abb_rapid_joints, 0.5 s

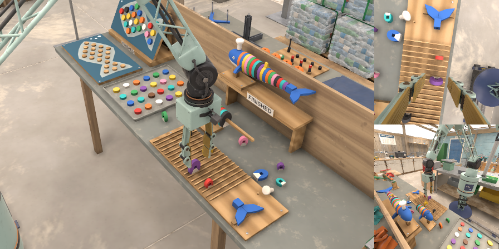R joints 46 43 108 1 28 72, 544 -537 97, 0 0 -100, -88 48 0, 69. Torso joints 187. Base. Camera -346 -917 1027, 70 33 -63, 43 -90 0
MoveAbsJ [46.4,43.4,108.1,0.7,28.5,71.9], vmax, fine, tool0;
g_MoveTo 69.2;
Set_torso [187.5];
Set_base [0.0,0.0,0.0];

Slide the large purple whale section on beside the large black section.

MoveAbsJ [46.3,47.3,108.2,0.3,24.6,72.3], vmax, fine, tool0;
